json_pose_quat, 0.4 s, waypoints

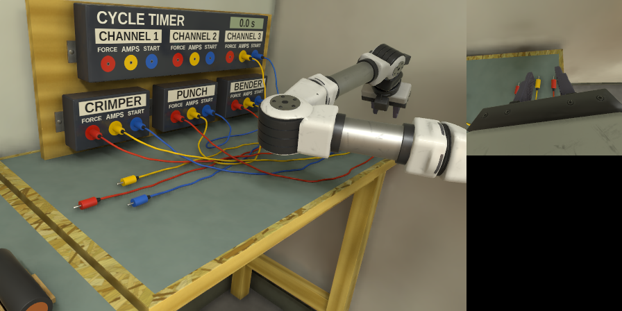R 414 -455 132, -16 -73 -66, -98 20 1, 42. Base. Camera 474 673 378, 29 -88 -38, -93 -35 9
{"arm": {"position": [0.414, -0.455, 0.132], "rotation": [0.321, 0.578, -0.705, 0.257], "gripper": 0.042}, "base": [0.000, 0.000, 0.000]}

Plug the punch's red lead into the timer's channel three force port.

{"arm": {"position": [0.402, -0.450, 0.059], "rotation": [0.354, 0.501, -0.756, 0.228]}}
